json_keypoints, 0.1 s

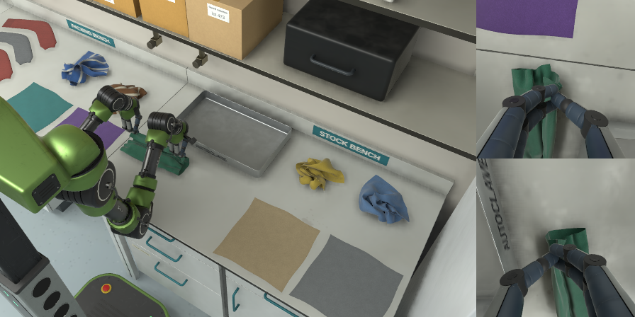R 568 -89 75, 0 0 -100, -100 0 0, 0, tips 0 -4 145, 12 1 145, -12 3 147. L 567 144 75, 0 0 -100, 100 3 0, 0, tips 0 2 145, 12 -5 147, -12 -2 147. Base. Camera -282 -909 1437, 53 35 -77, 54 -84 -1
{"right": {"points": [567.9, -88.5, 195.3, 577.8, -88.9, 75.3, 557.8, -89.0, 75.3], "thumb": [0.0, -4.1, 144.8], "index": [11.5, 0.6, 145.0], "middle": [-11.5, 2.6, 146.9]}, "left": {"points": [567.2, 143.7, 195.1, 577.3, 144.1, 75.1, 557.3, 143.4, 75.1], "thumb": [0.0, 1.9, 145.4], "index": [11.5, -5.2, 147.0], "middle": [-11.5, -2.2, 146.8]}, "base": [0.0, 0.0, 0.000]}

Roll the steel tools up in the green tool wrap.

{"right": {"points": [567.9, -88.6, 195.3, 577.7, -89.0, 75.3, 557.7, -89.1, 75.4], "thumb": [0.0, 12.0, 136.4], "index": [11.5, -8.6, 140.3], "middle": [-11.5, -12.6, 140.2]}, "left": {"points": [567.1, 143.9, 195.1, 577.5, 144.3, 75.1, 556.9, 143.6, 75.1], "thumb": [0.0, -16.1, 134.9], "index": [11.5, 9.8, 139.6], "middle": [-11.5, 12.0, 139.8]}, "base": [-0.1, 0.1, 0.000]}
